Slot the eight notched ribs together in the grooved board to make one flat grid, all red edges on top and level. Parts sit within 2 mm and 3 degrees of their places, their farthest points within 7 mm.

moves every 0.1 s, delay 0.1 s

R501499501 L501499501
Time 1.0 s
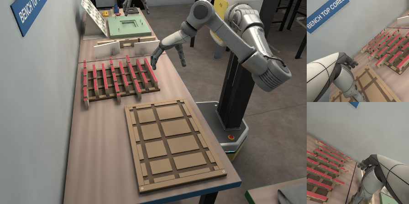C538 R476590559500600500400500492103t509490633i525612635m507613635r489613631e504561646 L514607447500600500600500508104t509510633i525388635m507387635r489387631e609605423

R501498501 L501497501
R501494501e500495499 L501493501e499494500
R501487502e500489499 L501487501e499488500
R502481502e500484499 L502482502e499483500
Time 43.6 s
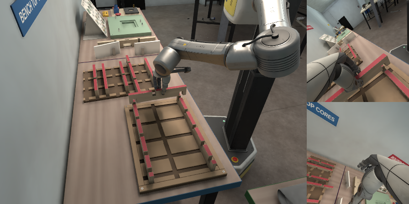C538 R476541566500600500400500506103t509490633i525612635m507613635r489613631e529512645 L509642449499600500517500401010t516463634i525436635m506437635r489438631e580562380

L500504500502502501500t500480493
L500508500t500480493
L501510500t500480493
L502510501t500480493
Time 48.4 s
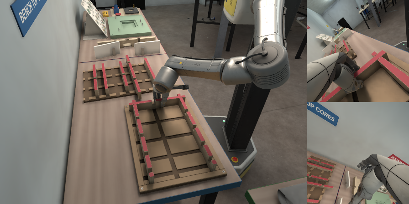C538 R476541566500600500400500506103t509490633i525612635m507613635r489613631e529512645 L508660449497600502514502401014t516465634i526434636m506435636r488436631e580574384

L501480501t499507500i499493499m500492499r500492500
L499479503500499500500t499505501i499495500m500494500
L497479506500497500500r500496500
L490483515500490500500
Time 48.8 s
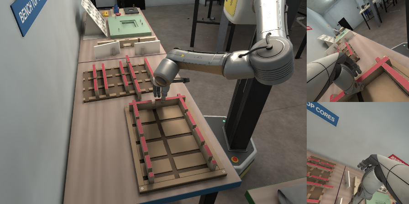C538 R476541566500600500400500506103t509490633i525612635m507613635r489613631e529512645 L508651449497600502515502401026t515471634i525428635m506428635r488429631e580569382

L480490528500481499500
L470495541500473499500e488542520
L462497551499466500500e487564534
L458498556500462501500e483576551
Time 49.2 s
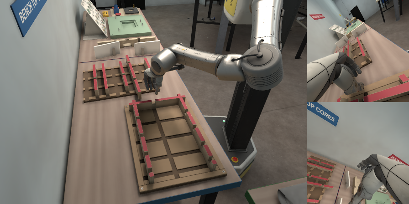C538 R476541566500600500400500506103t509490633i525612635m507613635r489613631e529512645 L498648462499600500545501411026t515471635i525428635m506428635r488428631e577576386

L456498558500460501500
L456499558500460501500
L456500558499460501500
L456500558499460501500
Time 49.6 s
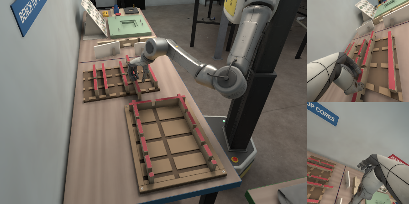C538 R476541566500600500400500506103t509490633i525612635m507613635r489613631e529512645 L478648486500600500587500450026t515471635i525428635m506428635r488428631e568607411

L457500558500460501500
L461501555500463501500
L467501548499469501500
L477500535499478501500e473494554
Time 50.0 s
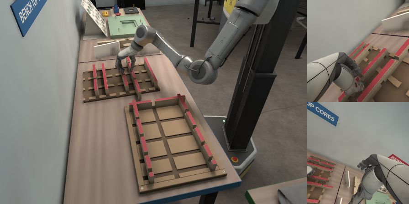C538 R476541567500600500400500506103t509490633i525612635m507613635r489613631e529512645 L460648509501600501600499504026t515471635i525428635m506428635r488428631e553620450

L488500519499487501500e481491527
L495500507500494501500e489494510
hold
L501499499500500500500
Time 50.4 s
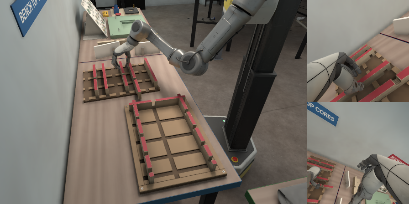C538 R476541567500600500400500506103t509490633i525612635m507613635r489613631e529512645 L455649517500600500598500522026t515471635i525428635m506428635r488428631e545618465

hold
hold
hold
L501500499
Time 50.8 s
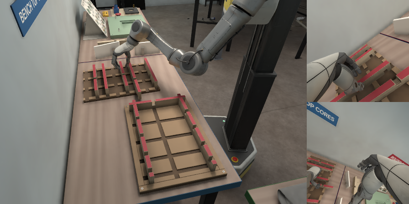C538 R476541567500600500400500506103t509490633i525612635m507613635r489613631e529512645 L455649517500600500598500521026t515471635i525428635m506428635r488428631e545617465

L500500498
L500500497
hold
hold
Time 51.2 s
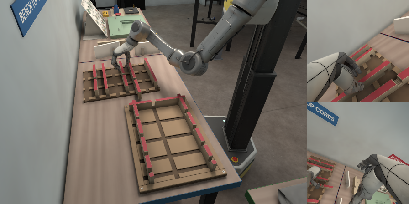C538 R476541567500600500400500506103t509490633i525612635m507613635r489613631e529512645 L455649516500600500598500521026t515471635i525428635m506428635r488428631e545617464

hold
L501501500
L501504500t501497500i500502500m500502500r500501500
L501509499500499500500t500496500i500501500m500501500r500503500
L501512499t501491498i500504499m500502499r500506500
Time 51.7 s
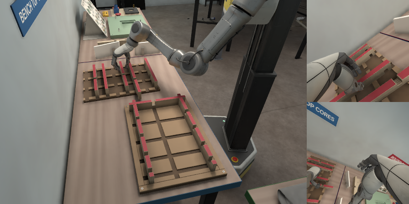C538 R476541567500600500400500506103t509490633i525612635m507613635r489613631e529512645 L455650517500600500598500521025t515470635i525428635m506428635r488428631e545618465

L501513499t501497500i500503500m500503500r500501500
L501512499t501496500i500504500m500505500r500503500
L501508500i500503500r500504500
L501505500t501496500i500505500m500505500
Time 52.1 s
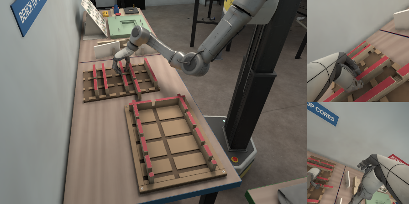C538 R476541567500600500400500506103t509490633i525612635m507613635r489613631e529512645 L455656516500600500597500522014t516464634i525433635m506433635r488433631e547619465

Lt500501500m500505500r500504500
L501501499t500499500i500501500m500501500r501500500
Lt501490497i499503499m500501499r500501500
Lt502480493i499506497m500502498r500502499
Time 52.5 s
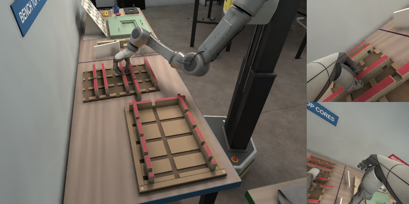C538 R476541567500600500400500506103t509490633i525612635m507613635r489613631e529512645 L454657516500600500597500522013t516465635i525435635m506436636r489436631e547619465

Lt502477491i499510496m500505497
Lt502480492r500503499
Lt502480493i498511496m500506497
L501496500t502481493
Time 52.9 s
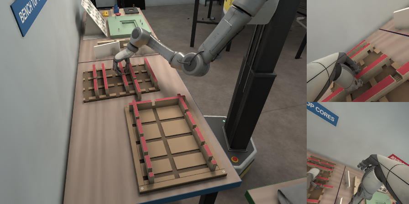C538 R476541567500600500400500506103t509490633i525612635m507613635r489613631e529512645 L454657516500600500597500522010t517461634i525435635m507435635r489436631e547619465

L501491500t502481493
L501481500t502480493m499506498
L501473499t502480493
L501469499t501480493r500504499e490493498
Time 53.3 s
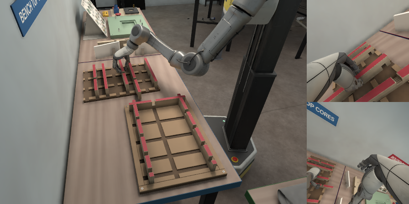C538 R476541567500600500400500506103t509490633i525612635m507613635r489613631e529512645 L454652516500600500597500522010t517461634i524435635m506435635r489436631e546619465

L502469498t501480493e489492497
L505469493500503500500t501480493
L508472487500506500500t501480493
L515479475500510500500t501480493
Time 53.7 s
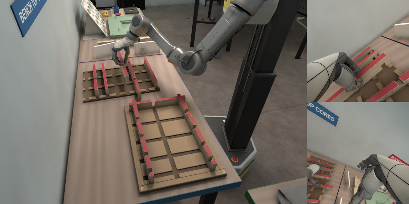C538 R476541567500600500400500506103t509490633i525612635m507613635r489613631e529512645 L456639515500600500598500519010t517461634i524435635m506436635r488437631e543616463

L522487461500515500500t501480492
L529494448500520500500t501480492
L534498439499523499500t501480493e534494426
L537499434500526499500t501481493r500504499
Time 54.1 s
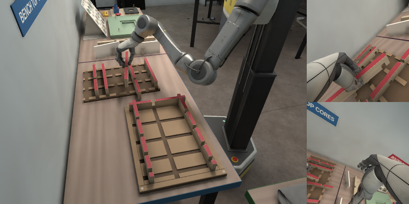C538 R476541567500600500400500506103t509490633i525612635m507613635r489613631e529512645 L465635497499600500600501495010t517461634i524435635m506436635r488437631e551617445

L538499432500527499500t501481493
L539499432500527499500t501480493
L539499432500527500500t500480493
L539499432500527500500t500480493
